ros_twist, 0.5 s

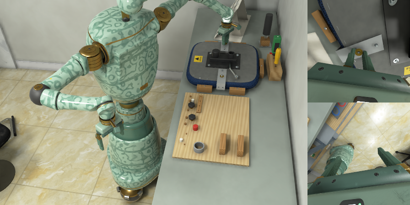R 358 -407 202, -1 0 -100, 0 -100 0, 110. L 179 732 88, 0 1 -100, -4 -100 -1, 23. Base. Camera 1296 -1010 1367, -55 51 -66, 72 69 -6

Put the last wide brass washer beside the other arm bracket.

right_twist: {linear: {x: 0.000, y: 0.000, z: 0.000}, angular: {x: 0.00, y: 0.00, z: 0.00}}
right_gripper: {position: 0.110}
left_twist: {linear: {x: -0.002, y: 0.000, z: -0.006}, angular: {x: 0.00, y: 0.00, z: 0.00}}
left_gripper: {position: 0.019}
cmd_vel: {linear: {x: 0.000, y: 0.000}, angular: {z: 0.000}}
